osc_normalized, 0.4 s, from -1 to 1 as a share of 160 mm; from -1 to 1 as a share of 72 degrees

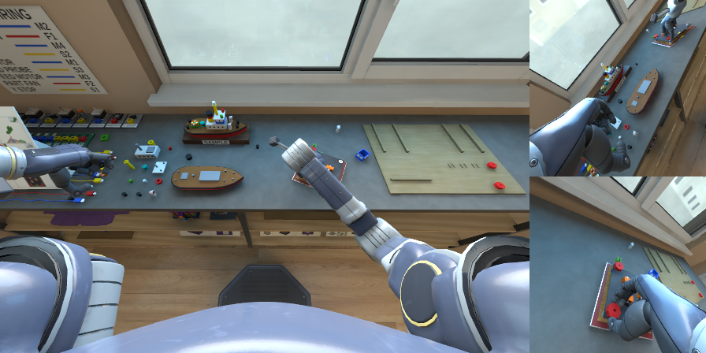R 499 -145 54, 0 1 -100, 77 -64 -1, 23, tips 14 27 124, 23 66 125, 7 65 125, -10 42 57, -22 41 52. L 344 421 232, 0 -1 -100, -88 48 0, 21, tips 17 -22 107, 17 -72 108, 6 -43 74, -10 -40 66, -21 -39 60. Base. Head 0 57. Camera 102 1 633, 54 0 -84, 0 -100 0

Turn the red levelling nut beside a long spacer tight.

[0.002, 0.000, 0.047, -0.003, -0.004, -0.035, 0.38, -0.019, -0.077, 0.014, 0.002, 0.052, 0.007, 0.001, 0.037, 0.008, 0.002, -0.007, 0.000, 0.000, 0.000, 0.000, 0.002, 0.002, -0.001, 0.000, 0.000, 0.000, 0.57, 0.000, 0.000, 0.000, 0.000, 0.000, 0.000, 0.000, 0.000, 0.000, 0.000, 0.000, 0.000, 0.000, 0.000, 0.000, 0.000, 0.000, 0.000, 0.000, 0.000]
